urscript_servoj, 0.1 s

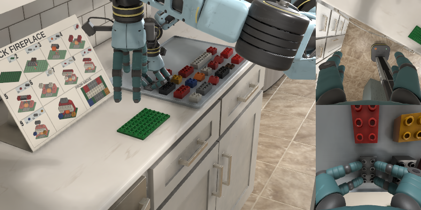R joints 74 57 -109 76 -92 56 47, 480 -384 913, 0 0 -100, -90 43 0, 20, tips 19 -18 108, 19 18 108, -19 18 107, -19 -19 108. L joints 125 61 -109 103 109 -98 130, 452 290 1274, 0 0 -100, 0 -100 0, 112, tips 19 66 131, 19 -66 131, -19 -66 131, -19 66 131. Torso joints 874. Base. Camera 315 1206 1726, 8 -87 -48, -100 -8 -1
servoj([1.2834, 0.9917, -1.9013, 1.3327, -1.6018, 0.9780, 0.8268]) # right
rq_move(208) # right
set_thumb([0.019, -0.018, 0.108]) # right
set_index([0.019, 0.018, 0.108]) # right
set_middle([-0.019, 0.018, 0.107]) # right
set_ring([-0.019, -0.019, 0.108]) # right
servoj([2.1850, 1.0666, -1.9085, 1.7939, 1.8972, -1.7090, 2.2731]) # left
rq_move(0) # left
set_thumb([0.019, 0.066, 0.131]) # left
set_index([0.019, -0.066, 0.131]) # left
set_middle([-0.019, -0.066, 0.131]) # left
set_ring([-0.019, 0.066, 0.131]) # left
set_torso([0.874])
set_base([0.000, 0.000, 0.0000])

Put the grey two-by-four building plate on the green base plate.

servoj([1.2847, 0.9924, -1.9004, 1.3318, -1.5999, 0.9809, 0.8234]) # right
rq_move(243) # right
set_thumb([0.019, -0.017, 0.108]) # right
set_index([0.019, 0.014, 0.107]) # right
set_middle([-0.019, 0.015, 0.106]) # right
set_ring([-0.019, -0.015, 0.106]) # right
servoj([2.1847, 1.0648, -1.9083, 1.7921, 1.8977, -1.7091, 2.2729]) # left
